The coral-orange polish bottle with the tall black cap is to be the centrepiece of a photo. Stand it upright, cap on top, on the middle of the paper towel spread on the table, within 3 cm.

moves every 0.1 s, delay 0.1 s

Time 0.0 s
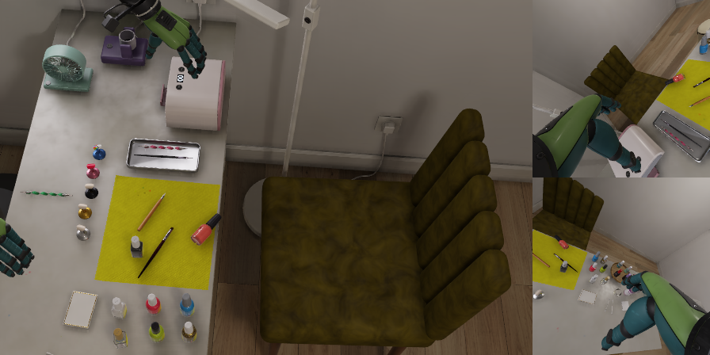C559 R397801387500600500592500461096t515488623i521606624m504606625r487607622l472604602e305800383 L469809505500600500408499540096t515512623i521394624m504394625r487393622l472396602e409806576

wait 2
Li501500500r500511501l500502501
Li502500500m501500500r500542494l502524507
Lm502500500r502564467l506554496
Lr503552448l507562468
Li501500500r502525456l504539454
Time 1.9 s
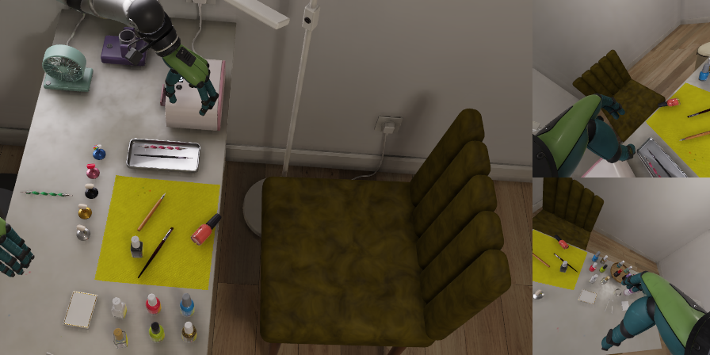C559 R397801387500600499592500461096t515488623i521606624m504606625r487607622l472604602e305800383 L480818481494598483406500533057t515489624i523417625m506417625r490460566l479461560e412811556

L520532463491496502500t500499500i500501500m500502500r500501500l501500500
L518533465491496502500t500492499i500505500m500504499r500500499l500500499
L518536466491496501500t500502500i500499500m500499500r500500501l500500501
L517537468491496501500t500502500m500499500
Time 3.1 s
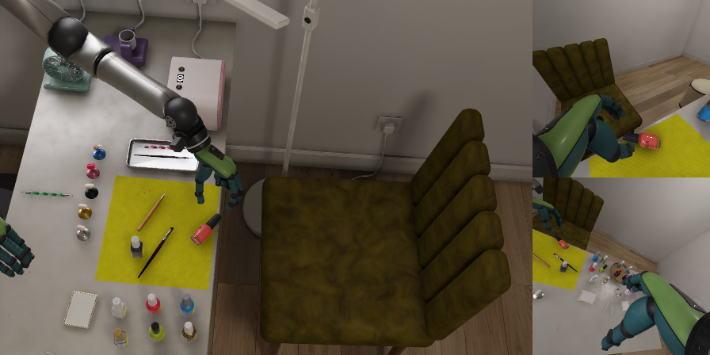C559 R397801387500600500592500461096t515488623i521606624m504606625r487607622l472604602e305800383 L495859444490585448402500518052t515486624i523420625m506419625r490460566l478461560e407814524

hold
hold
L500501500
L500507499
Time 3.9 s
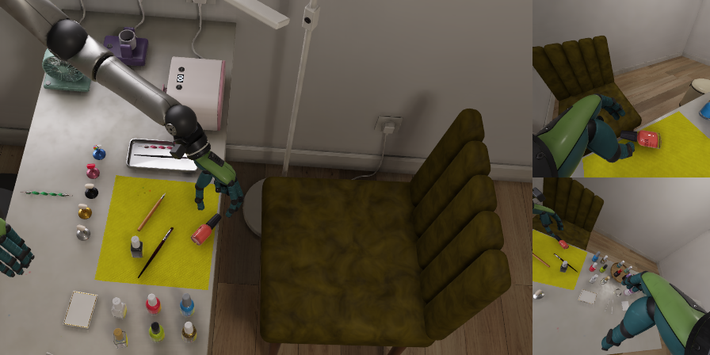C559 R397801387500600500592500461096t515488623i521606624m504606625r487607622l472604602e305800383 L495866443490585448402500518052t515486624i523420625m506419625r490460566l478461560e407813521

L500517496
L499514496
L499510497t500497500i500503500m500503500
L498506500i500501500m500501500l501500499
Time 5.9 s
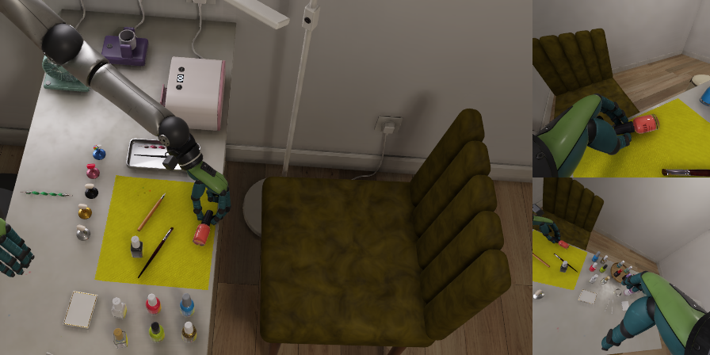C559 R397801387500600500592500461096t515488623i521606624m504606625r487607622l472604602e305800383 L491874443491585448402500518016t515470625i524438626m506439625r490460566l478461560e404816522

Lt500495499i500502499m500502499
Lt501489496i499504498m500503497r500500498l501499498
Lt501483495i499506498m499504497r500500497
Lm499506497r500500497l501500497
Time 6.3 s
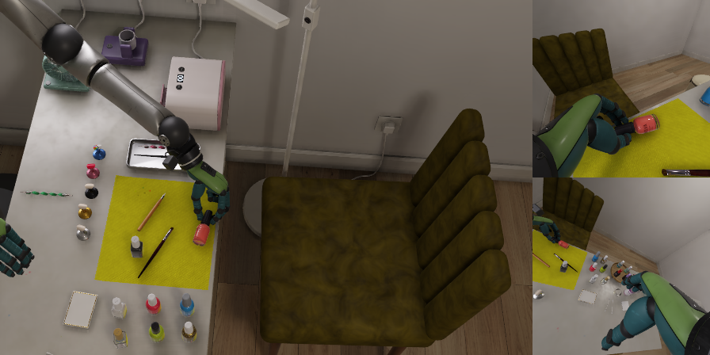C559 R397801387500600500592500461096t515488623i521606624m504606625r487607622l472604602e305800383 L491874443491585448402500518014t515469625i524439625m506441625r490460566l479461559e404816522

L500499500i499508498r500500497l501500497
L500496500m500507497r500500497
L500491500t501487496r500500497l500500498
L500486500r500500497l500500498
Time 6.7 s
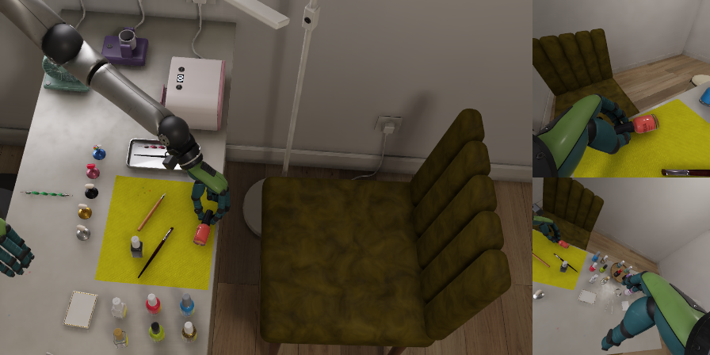C559 R397801387500600500592500461096t515488623i521606624m504606625r487607622l472604602e305800383 L491873443491585448402500518013t515468624i524439626m506441625r490460562l479460556e404816522

L500482500
L500480500m500506498r500499497l500499498
L500484500
L500492501
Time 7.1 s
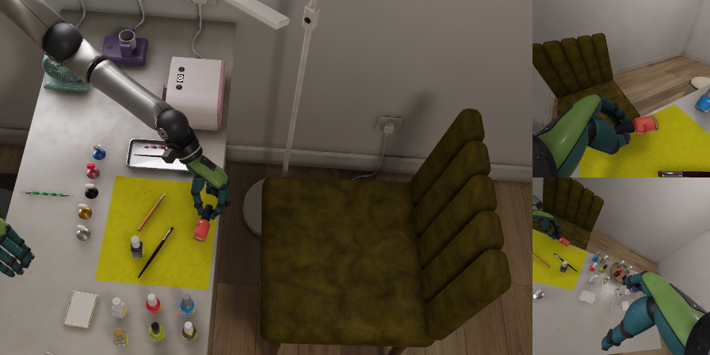C559 R397801387500600500592500461096t515488623i521606624m504606625r487607622l472604602e305800383 L491866443491585448402500518013t515468624i524439626m506441625r490460559l479460554e404817524

Lt502486496i498508497r500499498l500499498
L500500500499500500500
hold
Lr499498499
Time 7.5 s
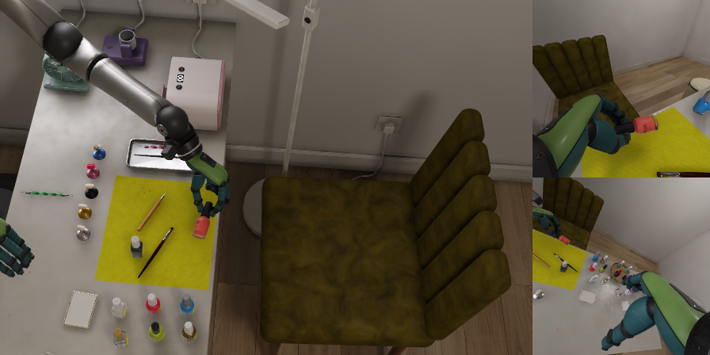C559 R397801387500600500592500461096t515488623i521606624m504606625r487607622l472604602e305800383 L491864443491585448402500518013t515468624i523440625m507441625r490459556l478459551e404817524

hold
L500499500501500500500
L498496499504501499500
L496493499507502497500
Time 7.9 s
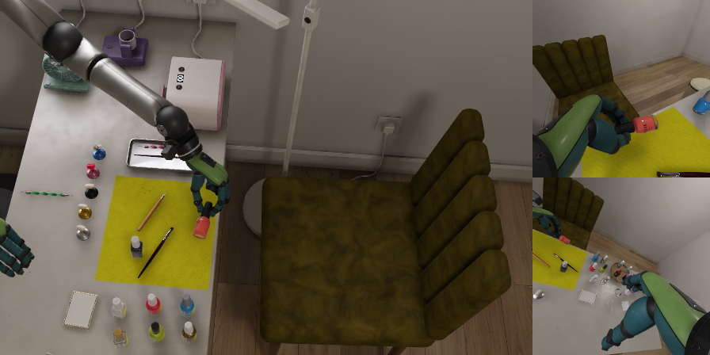C559 R397801387500600500592500461096t515488623i521606624m504606625r487607622l472604602e305800383 L490864443491585449402500518013t515468624i523440625m507441625r490457556l478459551e404817524

L493490498510502496500
L491489498512502495500
L488488497514503495500
L486488496515504494500e501499500
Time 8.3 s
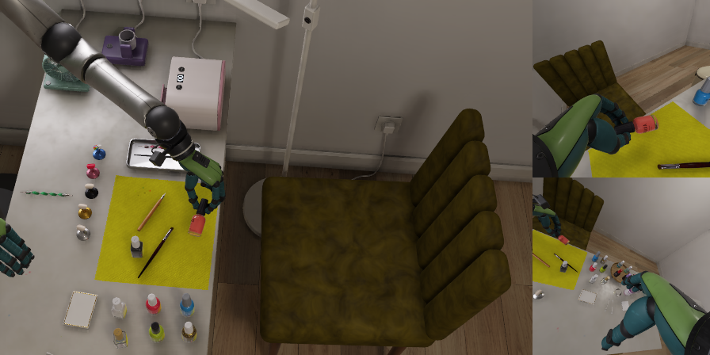C559 R397801387500600500592500461096t515488623i521606624m504606625r487607622l472604602e305800383 L487860443496593463402504522013t515468624i523440625m507441625r490457556l478459551e403818524

L486487495516504494500e502498499
L485488496516504494500e505496499
L483490495516504494500e507494500
L484492495516504494500e505494497
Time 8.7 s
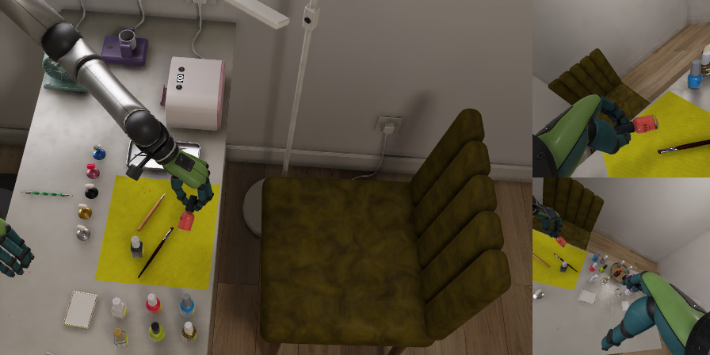C559 R397801387500600500592500461096t515488623i521606624m504606625r487607622l472604602e305800383 L481855442504599487405508529013t515468624i523440625m507441625r490457556l478459551e404817524

L484493494516504494500e502496492
L484494494516504494500
L484495494516504494500
L485497494516503494500
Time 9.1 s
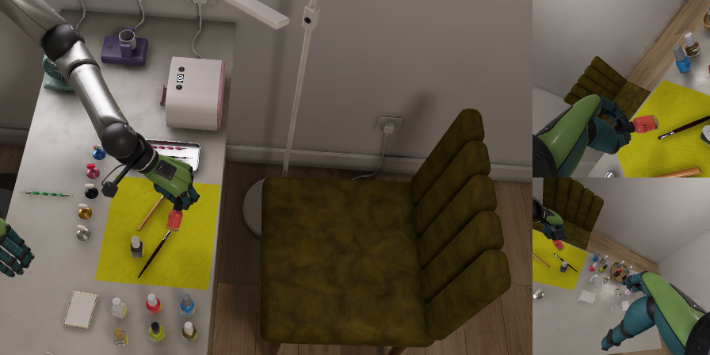C559 R397801387500600500592500461096t515488623i521606624m504606625r487607622l472604602e305800383 L474852441515598510408510537013t516468624i523440625m507441625r490457556l478459551e405815521

L485499493516503494500
L486500493516504494500
L487501493517504494500
L488503492517504494500
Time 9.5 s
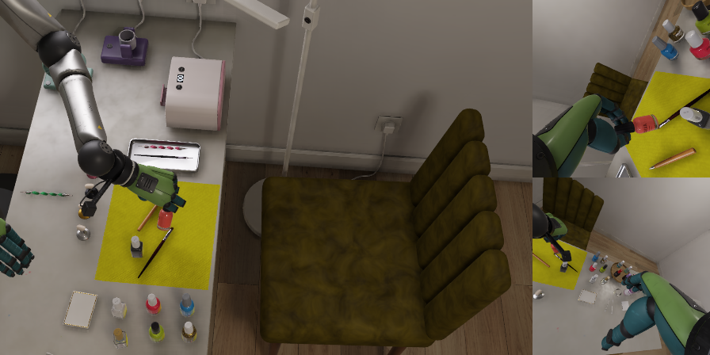C559 R397801387500600500592500461096t515488623i521606624m504606625r487607622l472604602e305800383 L468851439526591532411510545013t516468624i523440625m507441625r490457556l478459551e404814515

L489505492516504494500
L490506493516504494500
L491506493516503494500
L491508493515503494500
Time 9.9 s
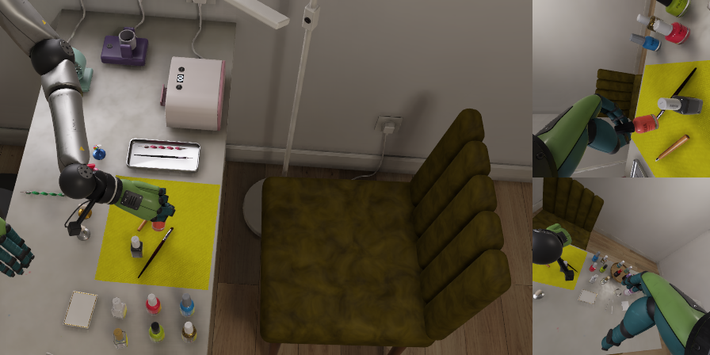C559 R397801387500600500592500461096t515488623i521606624m504606625r487607622l472604602e305800383 L464853437538575554415506552013t516468624i523440625m507441625r490457556l478459551e400811506

L493508493513504494500
L495508494511503495500
L496511496508502497500e498493488
L497514498504501499500e501493492
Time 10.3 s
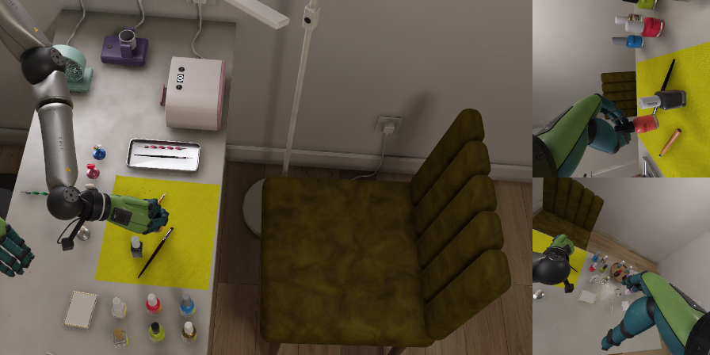C559 R397801387500600500592500461096t515488623i521606624m504606625r487607622l472604602e305800383 L461856435546563563418504556013t516468624i523440625m507441625r490457556l478459551e398810500

L499512499e501495495
L499510499500500500500e500497496
L499508500e501497498
L500506500e501498498
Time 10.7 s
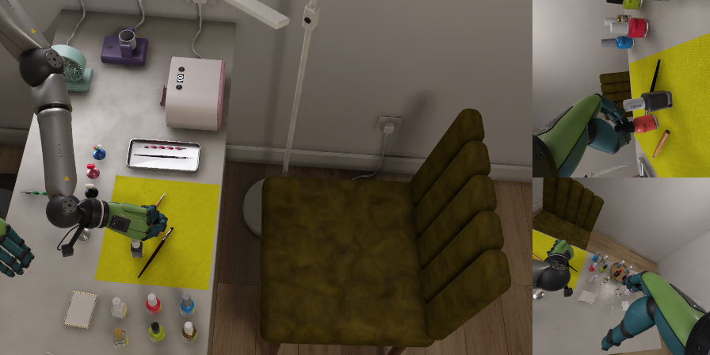C559 R397801387500600500592500461096t515488623i521606624m504606625r487607622l472604602e305800383 L461861434547561564418503557013t515468624i523440625m507441625r490457556l478459551e398808497

L501506501e500499500
hold
hold
L500503502t503489497i500505499m499504499
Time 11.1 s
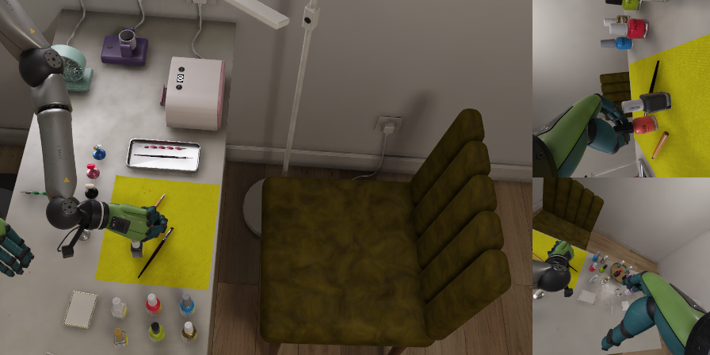C559 R397801387500600500592500461096t515488623i521606624m504606625r487607622l472604602e305800383 L461861434547561564418504557012t514468624i523440625m507441625r490457556l478459551e398807496

L500501502t501496499i500502499m500501499
Lt500501500i500499500m500499500e503498502
Lt500501500
Lt500502500i500498500m500498500
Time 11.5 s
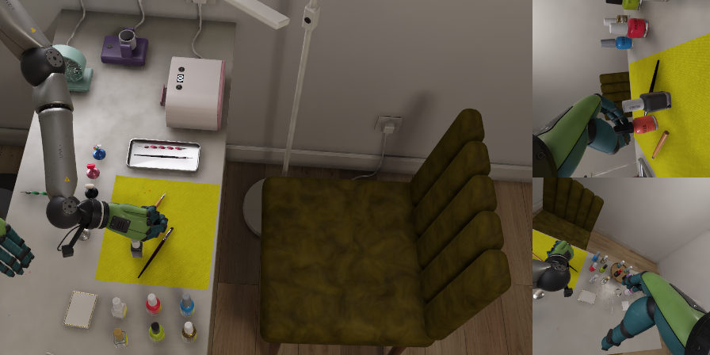C559 R397801387500600500592500461096t515488623i521606624m504606625r487607622l472604602e305800383 L461861434547561564418503557016t514470624i523439625m506440625r490457556l478459551e399806497

Lt500502500i500497500m500497500
Lt500505500i500494500m500493500r500501501l500501501
Lt501506500i500493500m500492500r500501502l501502503
Lt501504500i500495500r500502506l501502505
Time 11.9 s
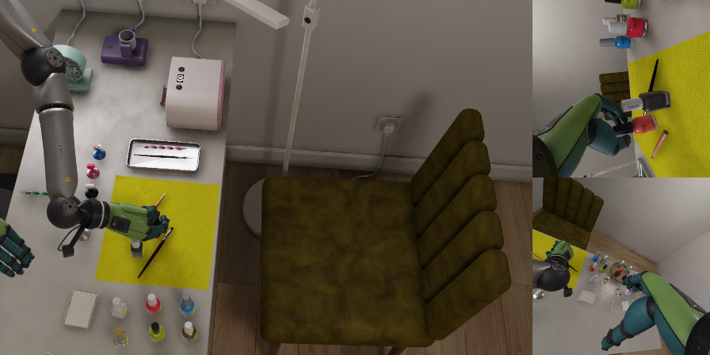C559 R397801387500600500592500461096t515488623i521606624m504606625r487607622l472604602e305800383 L461862435546561564418503557026t514474625i523433625m506434625r490458557l478460552e399806497

Lr500501504
hold
L499499500t501502500i500498500m500498500r500502503l500500502
L499495499t501507500i500492500m500492500r500502503
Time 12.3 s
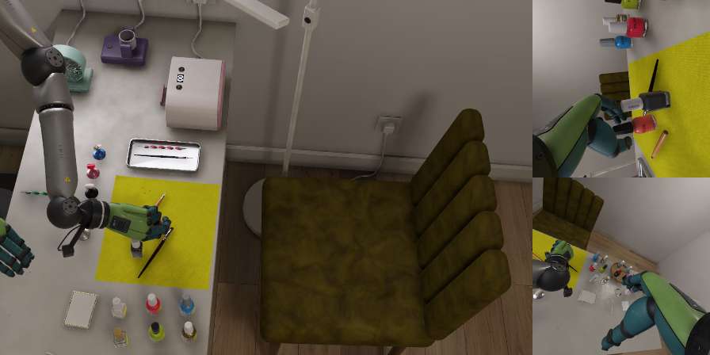C559 R397801387500600500592500461096t515488623i521606624m504606625r487607622l472604602e305800383 L461861435546561564418503557030t514476624i523431625m506431625r490459561l479461556e399806497

L499489498t500509500i500490500m500490500r500501503l500500502
L498483498t500508500r500500502
L498478498l501500502
L499472500r500499502
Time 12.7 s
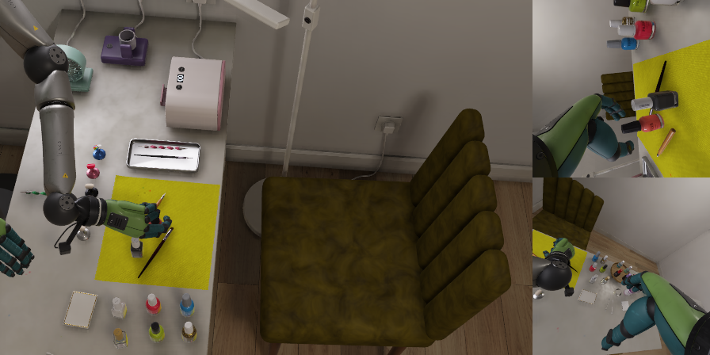C559 R397801387500600500592500461096t515488623i521606624m504606625r487607622l472604602e305800383 L460856434547561564418503557048t515485624i523421625m506421625r490461564l478461558e400806498

L499468504
L500467514
L503469525
L504477533e519500534
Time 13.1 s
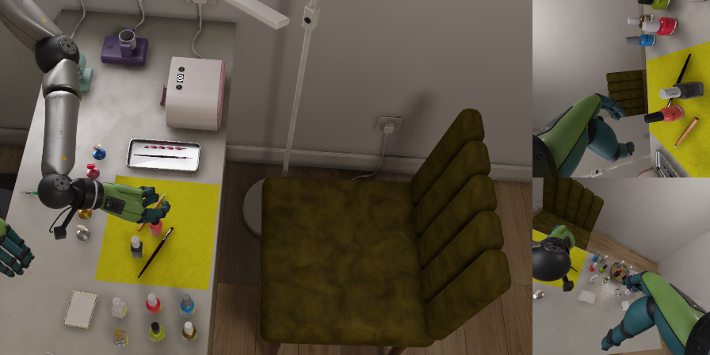C559 R397801387500600500592500461096t515488623i521606624m504606625r487607622l472604602e305800383 L460842438547561563418503557050t515486624i523421625m506421625r490460566l479461559e406805504

L504485535e517500536
L504491533
L504495527
L502498516
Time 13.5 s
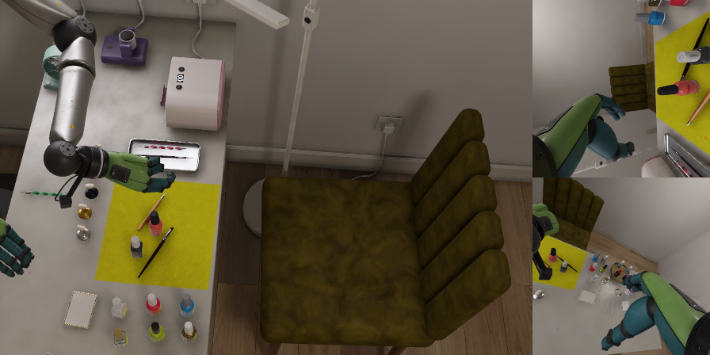C559 R397801387500600500592500461096t515488623i521606624m504606625r487607622l472604602e305800383 L463835452547561563418503557050t515486624i523421625m506421625r490460566l479461559e413805519

hold
hold
hold
hold
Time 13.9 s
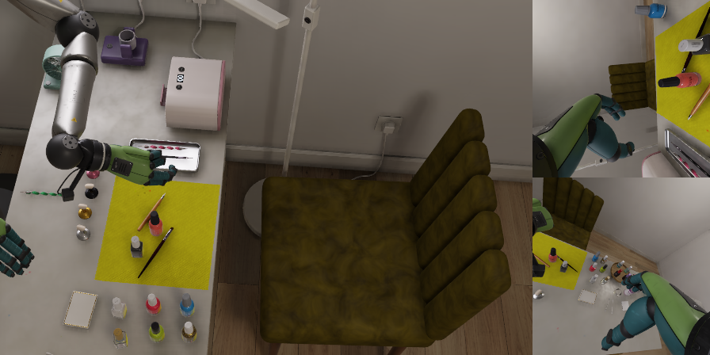C559 R397801387500600500592500461096t515488623i521606624m504606625r487607622l472604602e305800383 L463835454547561564418503557050t515486624i523421625m506421625r490460566l479461559e414805522

hold
hold
hold
hold
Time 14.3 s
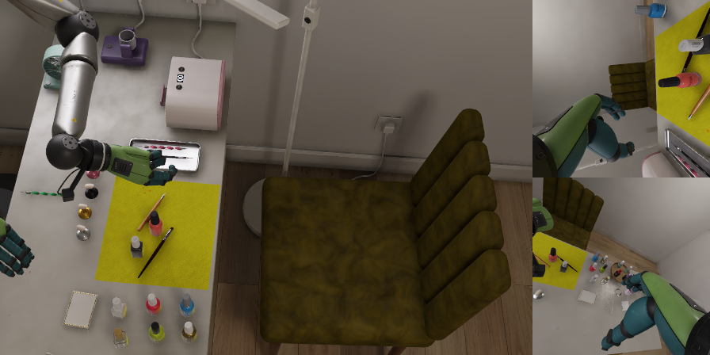C559 R397801387500600500592500461096t515488623i521606624m504606625r487607622l472604602e305800383 L463835454547561564418503557050t515486624i523421625m506421625r490460566l479461559e414805522

hold
hold
hold
hold
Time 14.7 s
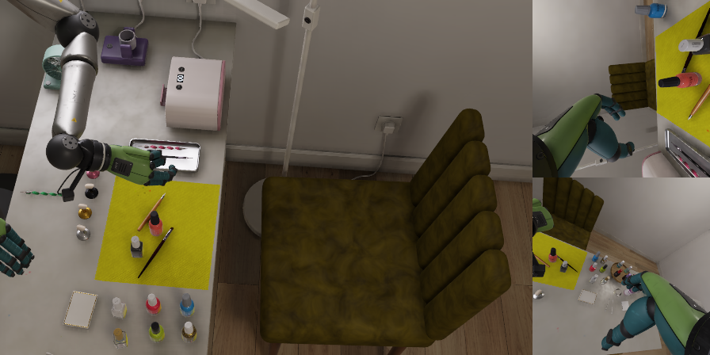C559 R397801387500600500592500461096t515488623i521606624m504606625r487607622l472604602e305800383 L463835454547561564418503557050t515486624i523421625m506421625r490460566l479461559e414805522

done
